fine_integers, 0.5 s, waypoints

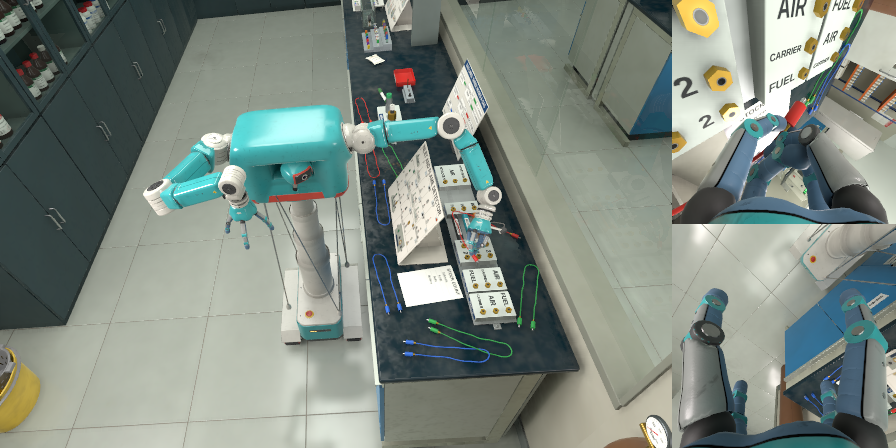R 401 -120 1186, 0 0 -100, 0 100 0, 126, tips 0 -73 123, 72 0 123, 0 72 123, -72 0 123. L 381 645 944, 70 -34 -63, 61 75 27, 0, tips 0 -15 99, 6 0 123, 0 15 77, -10 0 123. Base. Camera 1345 229 2226, -67 -5 -74, 3 100 -8
40085,-11985,118622,1,-31401,5,12610,0,-7259,12320,7237,0,12328,0,7240,12327,-7239,0,12327,38068,64540,94441,8894,20767,-483,0,0,-1497,9873,584,0,12305,0,1472,7750,-990,0,12315,0,0,0

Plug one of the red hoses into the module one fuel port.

40068,-11997,118611,8,-31394,4,12610,0,-7253,12323,7235,0,12329,0,7235,12329,-7235,0,12329,46911,58312,96441,5027,21631,-3213,0,0,-2332,8517,-354,0,11812,0,1722,7919,-51,0,11794,-66,3,-3
